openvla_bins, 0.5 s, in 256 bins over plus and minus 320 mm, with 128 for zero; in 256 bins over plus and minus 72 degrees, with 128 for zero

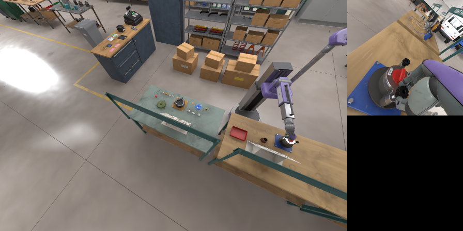R 1367 262 1391, 9 47 88, 82 47 -33, 20, tips 15 29 122, 24 64 123, 6 64 123, -8 29 64, -17 31 57. Base. Camera 1626, -9 -47 -88

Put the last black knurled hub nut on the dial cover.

128 130 133 128 128 128 14 128 128 128 128 128 128 128 128 128 128 128 128 128 128 128 128 128 128
